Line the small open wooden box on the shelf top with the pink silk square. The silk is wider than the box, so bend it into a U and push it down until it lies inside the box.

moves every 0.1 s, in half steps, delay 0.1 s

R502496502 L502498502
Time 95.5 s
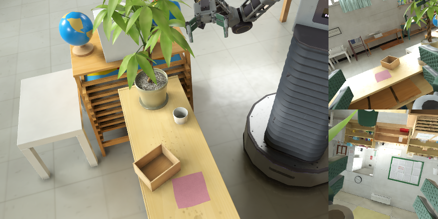C549 R530667475500516401599489498112e582726583 L637693416401512498498501600112e763730474

R508492488494502499500
R517484470486506501495
R525478450478508500500
R532474435471510498495
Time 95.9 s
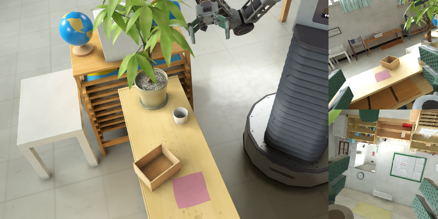C549 R532665471497510401599488496107e583727581 L637693416401512498498501600112e763730474

R536474426466512494500
R537476421466514494495
R535482420466514492500
R535488418466512490494
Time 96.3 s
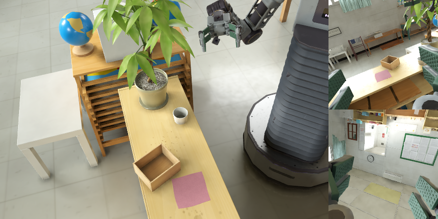C549 R538661454488486402598483491098e591734571 L637693416401512498498501600112e763730474

R530500417467512486500
R528510413468512484494
R525520411472510481500
R520534415473508477493
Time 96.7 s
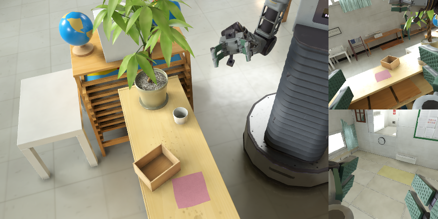C549 R544662435477465409595470488088e606739555 L637693416401512498498501600112e763730474

R512546418477506474500
R505560424480506471493
R499568431484506469500
R492576440485506466494
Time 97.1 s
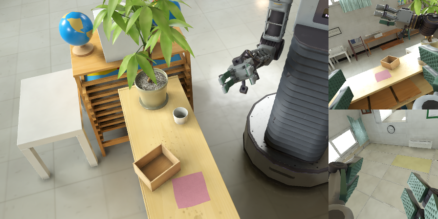C549 R546672418465456417586450490075e613740544 L637693415401512498498500600112e764730474

R488578447487506466500
R483580456491506465494
R482580461493506465500
R483578467493508465500
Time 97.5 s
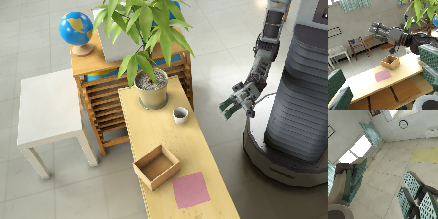C549 R543690407451460423570429492065e608740542 L637693416401512498498501600112e764730474

R486558478495506474500
R492524491498504488500e506498487
Re493500497
Re483500505
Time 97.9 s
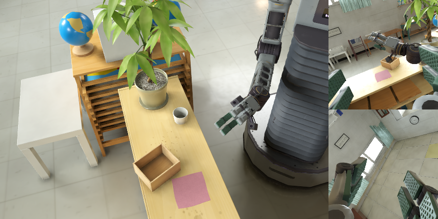C549 R541700402442465426559420492065e609740537 L637693415401512498498500600112e764730475

R495514497500502492495e478500500
R485544487498506478500e495498483
R480566480496510468491
R478568480495512466500
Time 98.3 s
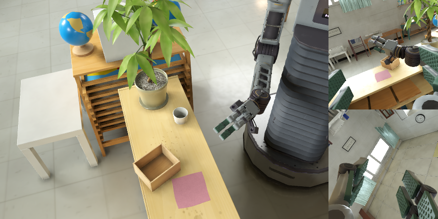C549 R539706400437471428550414491058e606739537 L637693416401512498498501600112e764730475

R478566484495514466495e510494466
R479562488497514466500e488494470
R478560490499516465496e482494471
R478554490500518467500e489492465
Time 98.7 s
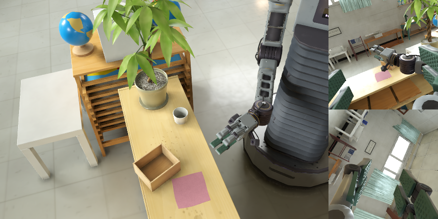C549 R534721396424486436526404490049e608738530 L638693415401512498498500600112e764730475

R484540493499514476500e488492472
R493516497500506488500e480496490
Re470498502
Re467498507
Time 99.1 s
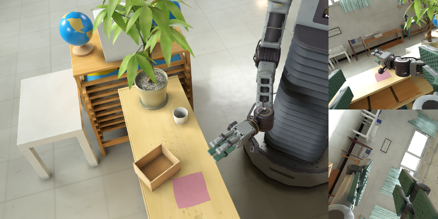C549 R531728394419497442511401489047e605737525 L638693415401512498498500600112e764730475

R496500503500502498497e472496501
R491516498501508485500e495496483
R487530494501514473500
R484536493502518469500
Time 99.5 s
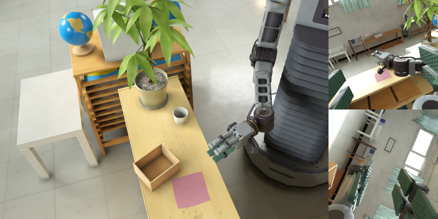C549 R530730394416503445504401489044e600737525 L637693416401512498498501600112e764730475

R485534495502518469500e511484451
R487528494504518469500e493482454
R487524496506520468500e483480454
R489518496508518468500e481480453
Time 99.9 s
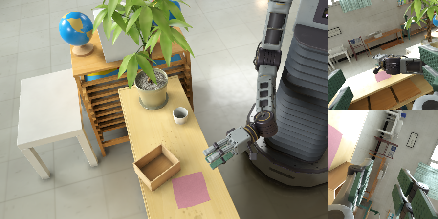C549 R527738392413524457479403488044e603734516 L638693415401512498498501600112e764730475

R491514496508518468500e479476453
R491510498508518468500e480474451
R493504497508518470500e490470449
R495500497510516469500
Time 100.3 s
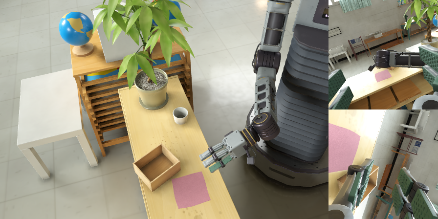C549 R525742391416546471456411487044e598729506 L637693415401512498498500600112e764730475

R497498496510514469500
R500496498511512471500
R500494498508508478500
R500494500504504489500
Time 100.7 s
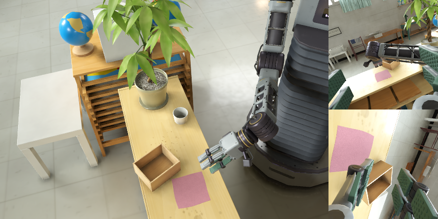C549 R525742390426565483437424486044e599723495 L637693415401512498498500600112e764730475

R500496502501502496500
hold
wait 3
R499496504
R497494505
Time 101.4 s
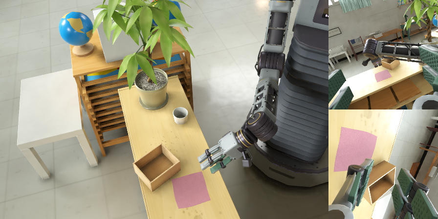C549 R525741390428567485434426486044e598721493 L638693415401512498498500600112e764730475

hold
hold
hold
R500502502 L500502502
R500514502e500516498 L500514502e497518495
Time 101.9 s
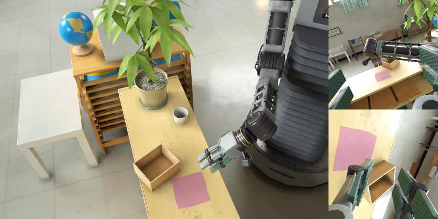C549 R524741390428567485434426486044e598721493 L637693415401512498498500600112e764730475

R501530504e500534498 L498530502e497538495
R501546504e498544498 L498544502e497548496
R498550502e498542498 L500548502e498544502
R498544502e498540498 L500544502e500542500
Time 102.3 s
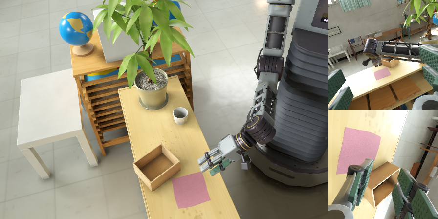C549 R524748390428567485434426486044e598727493 L637699415401512498498500600112e764736475

R500538502e497538496 L500540502e499542496
R500530502e499538496 L499534504e496542493
R500522502e499534494 L501522504e496540489
L500506502
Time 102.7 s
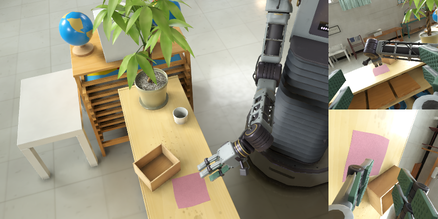C549 R524757390428567485434426486044e598736493 L637709415401512498498500600112e764744475

hold
hold
hold
hold
